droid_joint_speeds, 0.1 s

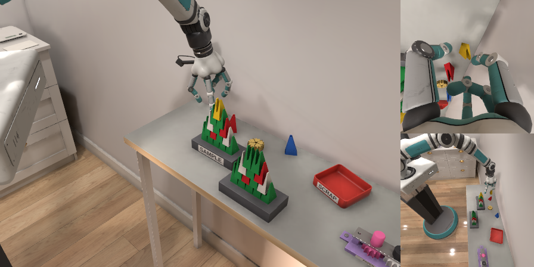R joints -45 69 65 -17 35 58, 600 476 100, 26 3 -96, 96 -2 26, 54, tips 0 -57 146, 25 -8 147, -12 -17 93, -15 21 146, -95 -31 143. Torso joints 856. Base. Camera 352 -503 652, 16 80 -58, 98 -20 -2

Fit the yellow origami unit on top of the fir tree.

[-0.01, 0.11, -0.09, -0.01, -0.02, 0.02, 0.66, 0.000, 0.000, 0.000, 0.000, 0.000, 0.000, 0.000, 0.000, 0.000, 0.000, 0.000, 0.000, 0.000, 0.000, 0.000, 0.000, 0.000, 0.000, 0.00]
